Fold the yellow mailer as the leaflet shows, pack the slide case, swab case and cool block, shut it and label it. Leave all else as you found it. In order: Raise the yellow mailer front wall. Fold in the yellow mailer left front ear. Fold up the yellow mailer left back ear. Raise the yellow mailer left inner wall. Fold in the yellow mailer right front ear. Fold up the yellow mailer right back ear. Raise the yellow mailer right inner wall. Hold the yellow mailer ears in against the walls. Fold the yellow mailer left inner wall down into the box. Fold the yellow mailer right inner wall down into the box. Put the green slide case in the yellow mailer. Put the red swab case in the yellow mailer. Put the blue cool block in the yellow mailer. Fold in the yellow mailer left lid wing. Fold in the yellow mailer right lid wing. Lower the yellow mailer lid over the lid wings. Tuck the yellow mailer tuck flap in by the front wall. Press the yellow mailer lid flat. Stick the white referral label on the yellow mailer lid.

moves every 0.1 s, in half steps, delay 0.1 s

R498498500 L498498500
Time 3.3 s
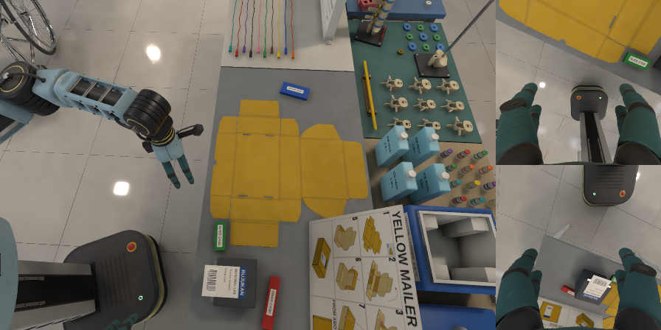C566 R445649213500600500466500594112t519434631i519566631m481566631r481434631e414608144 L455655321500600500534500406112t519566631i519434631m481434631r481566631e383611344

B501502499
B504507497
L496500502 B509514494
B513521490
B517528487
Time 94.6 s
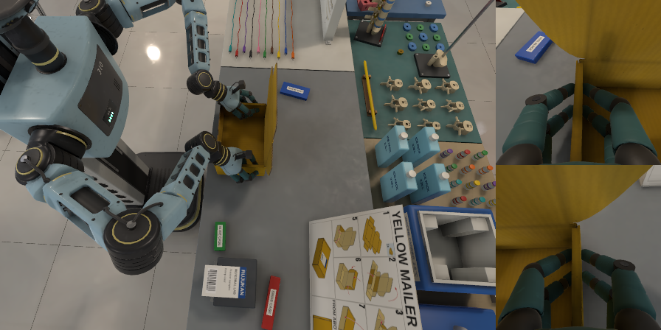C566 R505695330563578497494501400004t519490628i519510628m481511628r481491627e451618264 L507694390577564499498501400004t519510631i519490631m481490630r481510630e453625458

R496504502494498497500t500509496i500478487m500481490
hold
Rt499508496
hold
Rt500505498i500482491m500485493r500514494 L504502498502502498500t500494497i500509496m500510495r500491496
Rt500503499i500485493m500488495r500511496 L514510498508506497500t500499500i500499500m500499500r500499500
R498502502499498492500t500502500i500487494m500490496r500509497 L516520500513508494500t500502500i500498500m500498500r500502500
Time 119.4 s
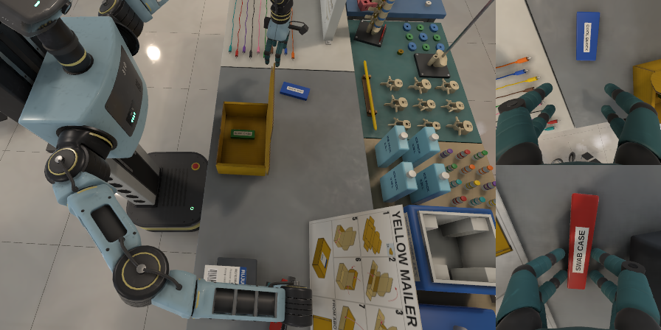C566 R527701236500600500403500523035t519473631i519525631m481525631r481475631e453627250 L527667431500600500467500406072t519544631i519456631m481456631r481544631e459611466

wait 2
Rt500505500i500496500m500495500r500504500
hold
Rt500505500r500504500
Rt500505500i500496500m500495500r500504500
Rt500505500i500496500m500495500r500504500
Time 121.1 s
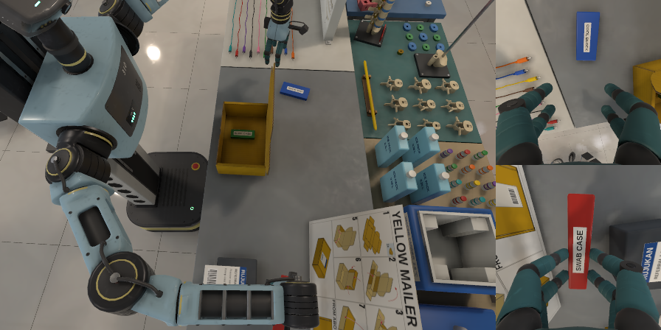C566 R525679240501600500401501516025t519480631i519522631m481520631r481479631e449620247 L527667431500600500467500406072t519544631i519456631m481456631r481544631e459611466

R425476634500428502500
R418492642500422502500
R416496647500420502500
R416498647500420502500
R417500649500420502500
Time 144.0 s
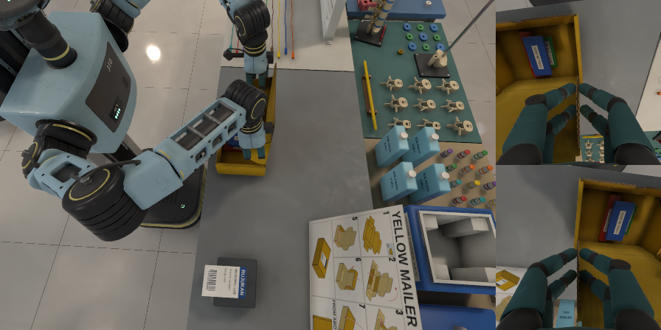C566 R507658330510599502487499599003t519490631i519510631m481508631r481489631e448596275 L511658389510599497525500597003t519508631i519489631m481491631r481511631e457593450

R508450479502442500500t500484500i500515500m500517500r500486500 L510446521496562498500t500516500i500486500m500484500r500513500
R508416483504454498500t500484500i500516500m500517500r500484499 L512410515491554495500t500510500m500488500r500509500e489490509
R513420470515448490500 L516404514479562488500
R517448454530434482500i500510500e472524447 L522420518464576484500m500495500
R523482439543422475500r500496500 L528444519451588479500
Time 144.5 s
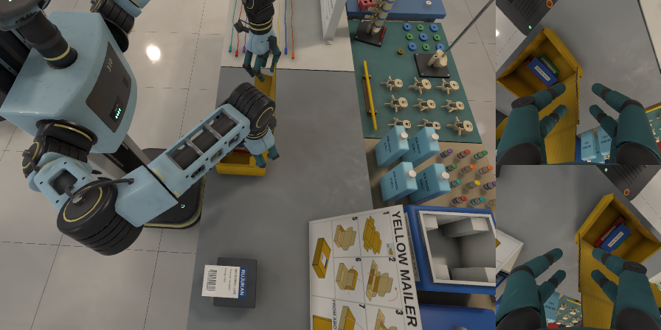C566 R510648325509599511442496582045t519468631i519529631m481530631r481470631e446597270 L514647394508599486569505572038t519527631i519473631m481473631r481526632e455595456

R526504433549418472500 L530462517445592478500
R528516430551416470500 L532476512441590477500
R527522434553418470500 L528484499439584477500
R522538447559430469500 L518496462441564481500
R514558466565444472500 L507508419446538486500t500494500i500505500m500505500r500494500
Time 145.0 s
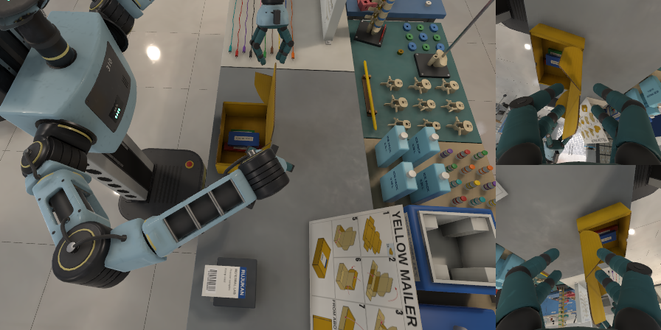C566 R515647313508587549406490533052t519466631i519534631m481534631r481466631e440610257 L520638395500584446599509513041t519528631i519472631m481472631r481528632e455606464

R507580489570468478500 L497512388465518494500
R499588506569486484500 L492508376i500505500m500505500
R495568511549498490500 L489504372496502498500t500496499i500505499m500505499r500494498
R495536507528502495500 L488502379502500500500t500491497i500514496m500514496r500486495e530482428
L490502415t500499500i500501500m500501500r500500499e524488443
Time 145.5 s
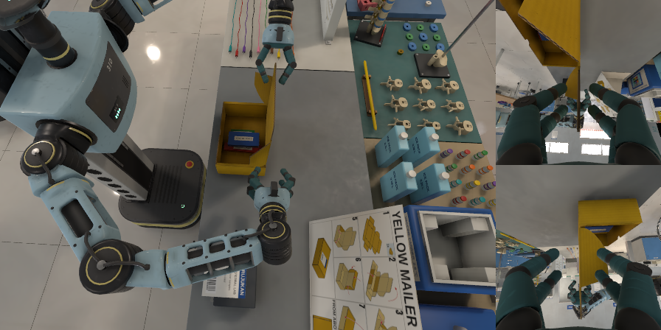C566 R517661311503554584400496506052t519466631i519534631m481534631r481466631e439628254 L521639374493570429600504494029t519522631i519477631m481477631r481522631e462612456

L493500455t500502501r500503501e512492466
hold
hold
hold
hold
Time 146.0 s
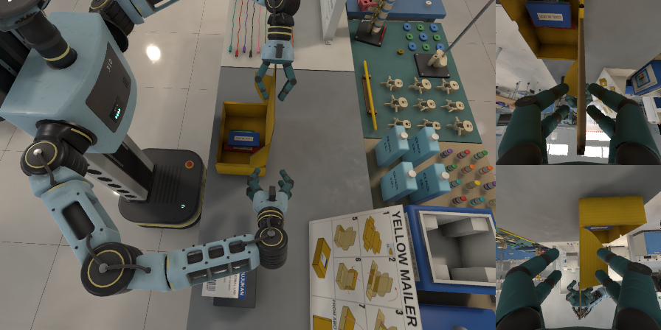C566 R517663311504550587400497507052t519466631i519534631m481534631r481466631e439630253 L520640363493571430600504494027t519522631i519479631m481479631r481521631e464610450

hold
hold
R496498504
R497498506
hold
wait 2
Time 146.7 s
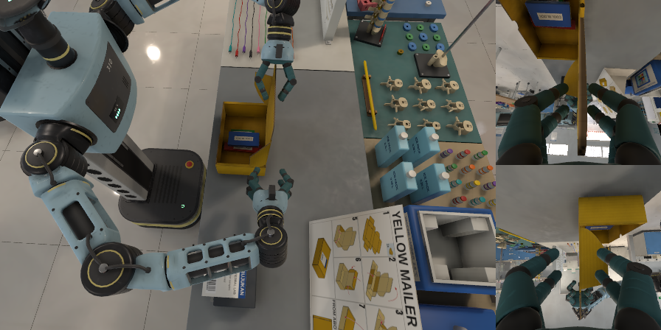C566 R517663312504550587400497507052t519466631i519534631m481534631r481466631e439630253 L520640363493571430600504494027t519522631i519478631m481478631r481521631e464610450

Lt500494500i500505500m500504500r500495500
hold
Lt500494500i500505500m500504500
Lt500494500i500505500m500504500r500495500
Lt500494500i500505500m500504500r500495500
Lt500494500i500505500m500504500r500495500
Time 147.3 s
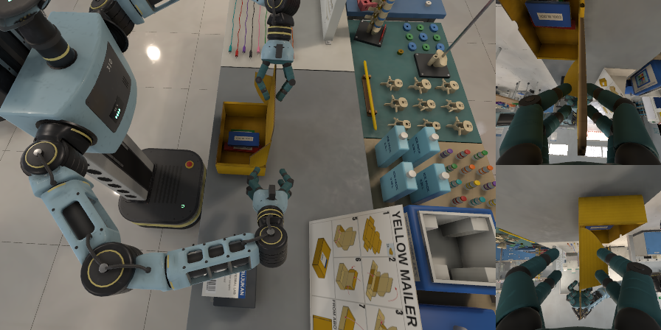C566 R517663312504550587400497507052t519466631i519534631m481534631r481466631e439630253 L520640363493571430600504494015t519515631i519483631m481482631r481517631e464610450

Lt500494500i500505500m500504500r500495500
Lt500494500i500505500m500504500r500495500
Lt500495500i500505500m500504500r500495500
Li500505500m500504500r500495500
Lt500499499i500500499m500504500r500495500
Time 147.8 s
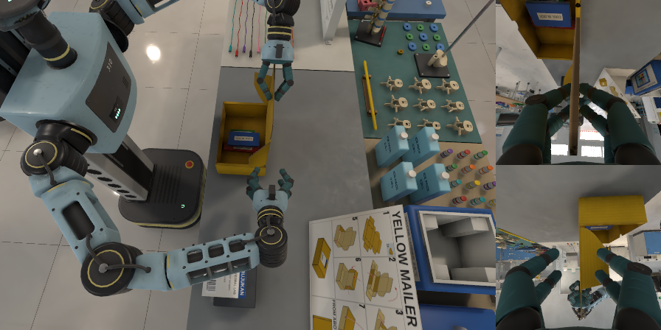C566 R517663312504550587400497507052t519466631i519534631m481534631r481466631e439630253 L520640363493571430600504494001t519507632i519490631m481488631r481509631e464610450

L498500500t500497499i500502499m500501500r500499500
Lt500488494i500516492m500513493r500487493
Lt500480489i500529484m500526485r500475484
R499500506 Lt500475484i500536475m500534477r500468476
R501502528500500502500
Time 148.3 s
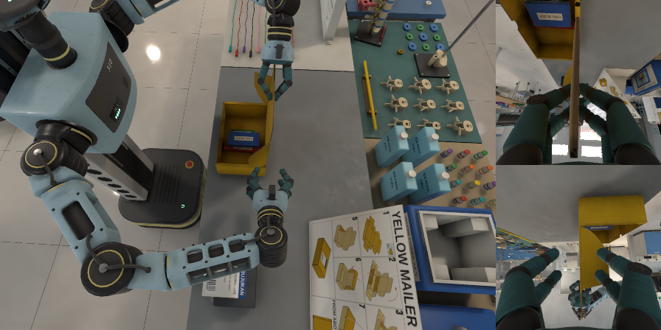C566 R517663312504550587400497507052t519466631i519534631m481534631r481466631e439630253 L520640363493571430600504494000t519505631i519491631m481491630r481505630e464610450

R500506552500500504500 Lm500532478r500470478
R493504563e513494511
R483502562t500501500i500499500m500499500r500501500
R480498557t500505500i500492499m500492499r500508499
R482498556t500511498i500484497m500484497r500516497
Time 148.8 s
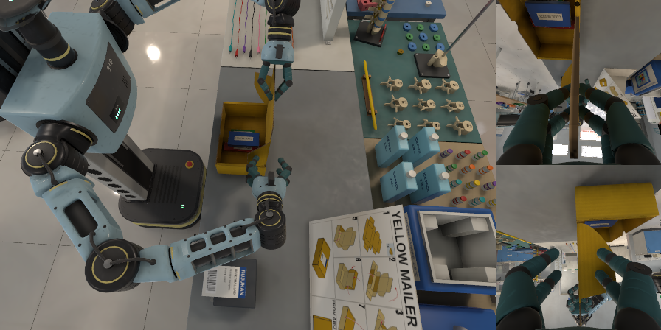C566 R516664322503550587400495506051t519466631i519534631m481533631r481466631e440629254 L520640363493571430600504494000t519504631i519492631m481492630r481504630e464610450

R490498555t500519496i500472492m500472492r500528492
R496498555t500520494i500471490m500471490r500529490
R502498550t500496502i500507502m500506502r500493502
R505498546t500492503i500514505m500514505r500486505
R508498537t500490504m500518506r500482506
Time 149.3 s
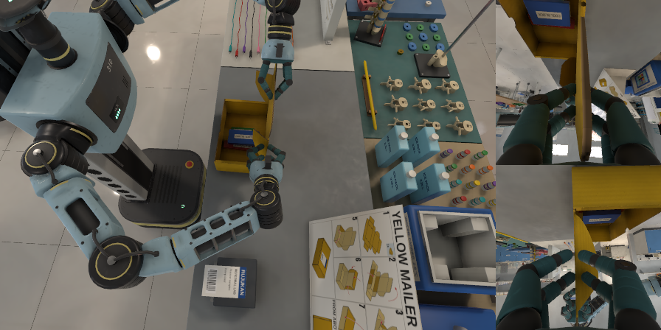C566 R515664331503550587400495506006t519485627i519507625m481512626r481488626e442629256 L520640364493571430600504494000t519504631i519492631m481492630r481504630e464610450

R511500529t500498501i500504502m500507503r500495502
R512500519t500505499i500492499m500491499r500510498
R510500515m500487497
hold
R501498508t500504500i500495499m500491498r500506499
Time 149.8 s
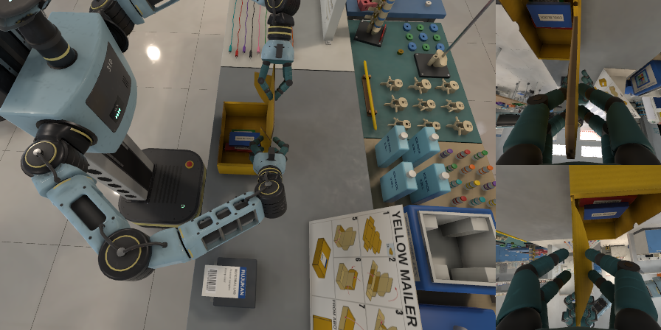C566 R517664337503550587400495506020t519480630i519516629m481520630r481483630e445629259 L520640363493571430600504494000t519504631i519492631m481492630r481504630e464610450

Rt500504500i500494499m500492499r500506499
Rt500505499i500494498m500491498r500506498
Rt500498501i500507502m500504502r500494502
Rt500501502i500501503m500505502r500494503
hold
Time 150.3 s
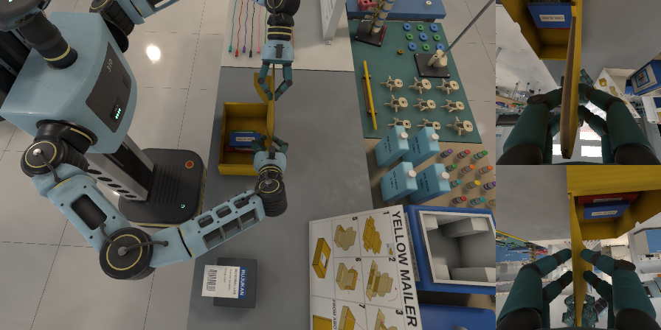C566 R518664338503550587400495506013t519483630i519513629m481516630r481486629e446629259 L520640363493571430600504494000t519504631i519492631m481492630r481504630e464610450

Rt500503501i500498501r500498501
Rt500505500i500495500
Rt500506500i500495500
Rt500501500i500495500
Rt500505498i500493497m500491498r500508498
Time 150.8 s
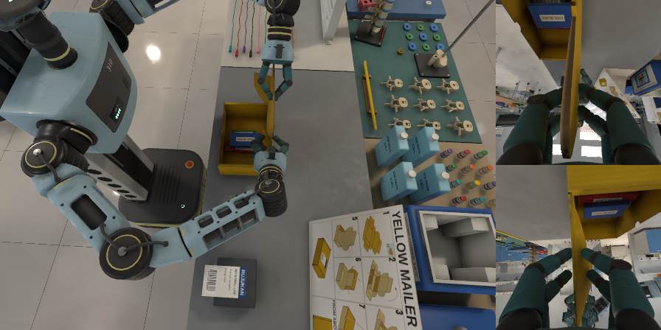C566 R518664338503550587400495507008t519487632i519511632m481520631r481482631e446629259 L520640363493571430600504494000t519504631i519492631m481492630r481504630e464611450

R496500502t500514493i500479489m500477491r500522491
Rt500523487i500468479m500466482r500533482
Rt500523486i500468477m500470482r500529481
Rt500516491i500476484m500480489r500520488
R494498501t500505498i500491496m500493497r500507497
R492498501t500498500i500501500m500502500r500498500
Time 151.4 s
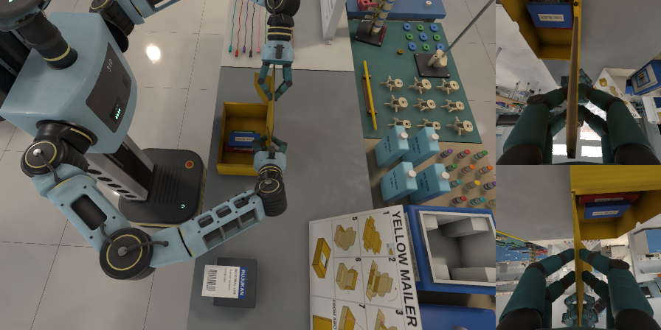C566 R518664338503550587400495506000t519491629i519507630m481511629r481492628e446630259 L520640363493571430600504494000t519504631i519492631m481492630r481504630e464611450

R490498499t500496500i500504500m500504500r500496500
R488498499t500495500i500505500m500505500r500495500
R488496497t500482501i500523500m500520501r500481501
R487498495t500475500i500526500m500527501r500473501
R487498493t500480500i500521500m500528500r500477501
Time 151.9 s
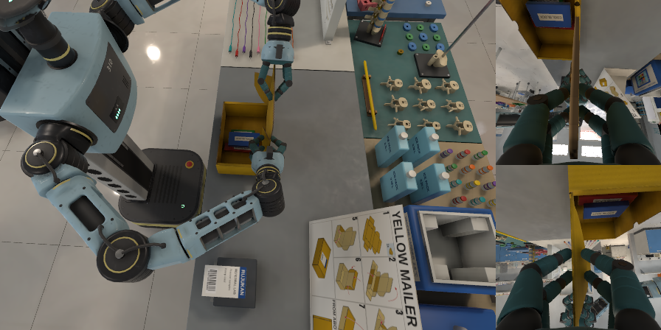C566 R516664338503550587400495507015t519482630i519514630m481519629r481484629e444629258 L520640363493571430600504494000t519504631i519492631m481492630r481504630e464611450

R489498489t500492500i500510500m500522499r500490501
R488498483t500500501m500515499r500499501
R489498475m500508500
R490498463m500500501
R491498453m500490501
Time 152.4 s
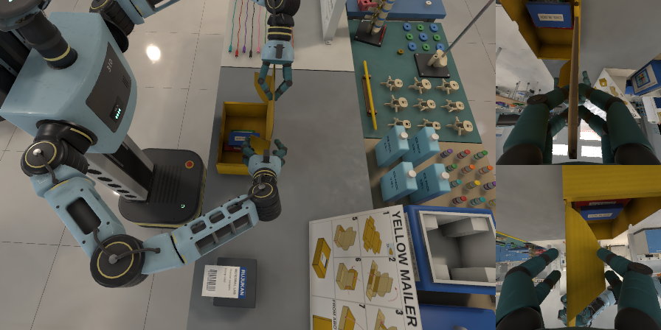C566 R514664335503550587400495507053t519465631i519534631m481550630r481465631e442629256 L520640363493571430600504494000t519504631i519492631m481492630r481504630e464611450

R493498440m500487501
R497500436m500489501
R498500452m500493501
Rm500494500
Rm500494500
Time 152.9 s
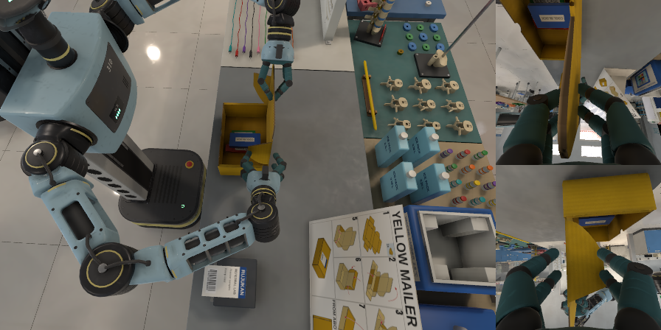C566 R513664323503550587400495507052t519465631i519534631m481540631r481466631e438630253 L520640363493571430600504494000t519504631i519492631m481492630r481504630e464611450

Rm500494500
R498498500m500494500
hold
R504498496500498498500m500495500
R511500491499492494500m500495500
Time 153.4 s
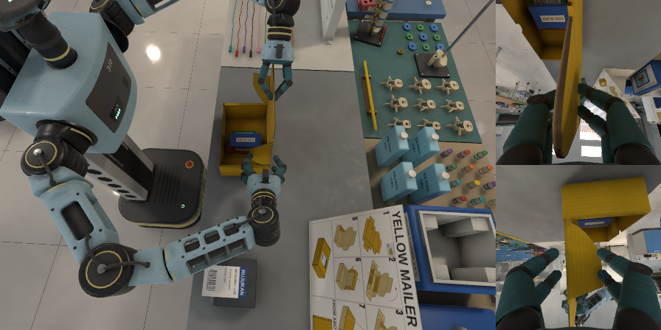C566 R513664322503550587400495506052t519465631i519534631m481537631r481466631e438630252 L520640363493571430600504494000t519504631i519492631m481492630r481504630e464611450

R519500494499490492500
R523500507
R519500526t500503499i500495500m500494499r500505499 Lt500477486i500535475m500532477r500471479
R505498542t500510498i500485497m500485497r500515497
R496498549t500516496i500476494m500475494r500524494
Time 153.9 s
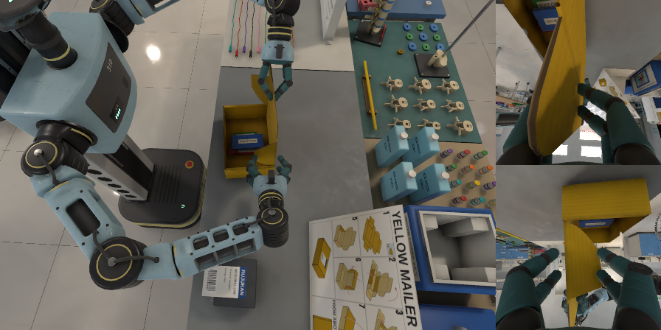C566 R517664322500550587400498501052t519465631i519534631m481536631r481466631e442630256 L520640363493571430600504494000t519504630i519491631m481492630r481504630e464610450

R494498553t500522494i500467488m500464488r500533488
R498496553t500511497i500483494m500476493r500518494
R502496552t500492503i500514505m500500501r500487505
R507498541t500489505i500520508m500505502r500476510e523494522 L494502497500504500500
R510498533r500472510
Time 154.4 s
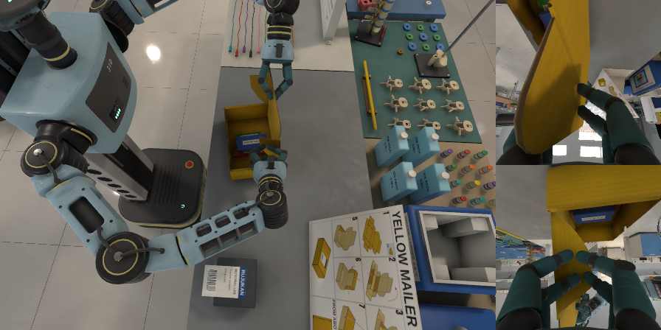C566 R517664332501550587400498502007t519484627i519507624m481513627r481494623e444630258 L520640363494571430600504495000t519504630i519491631m481492630r481505630e464610450

R509498529t500501501i500505502m500502502r500478507
R509498525i500500501r500482505 Lt499478486i500536474m500529478r500468478
R506498519t500505500i500496500m500496500r500498501
R504498516t500505499i500491498m500491498r500511497 Lm500527480
R502498514t500512496i500481493m500481493r500523491 L489502491
